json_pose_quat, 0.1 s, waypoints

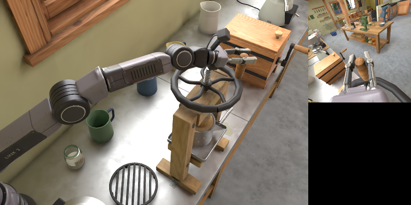R 664 -433 503, 76 -61 -22, -63 -78 0, 22. Camera 46 -582 1005, 52 39 -76, 59 -81 -2
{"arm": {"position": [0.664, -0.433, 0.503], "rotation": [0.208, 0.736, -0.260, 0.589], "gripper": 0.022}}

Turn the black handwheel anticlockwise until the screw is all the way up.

{"arm": {"position": [0.685, -0.357, 0.502], "rotation": [0.183, 0.754, -0.243, 0.582], "gripper": 0.014}}
